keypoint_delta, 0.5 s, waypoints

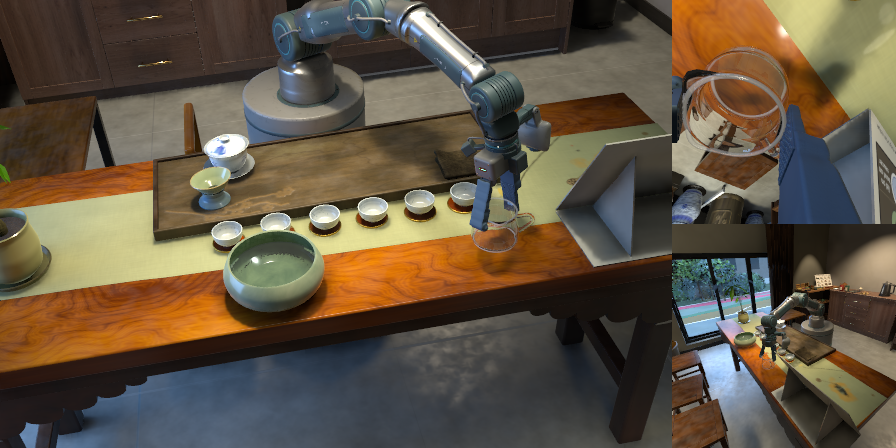R 292 902 1194, 17 98 -3, 75 -11 65, 83. Base. Camera 977, -4 61 79, 100 6 0

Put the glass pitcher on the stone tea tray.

R323462570523500516482500498 B500500500
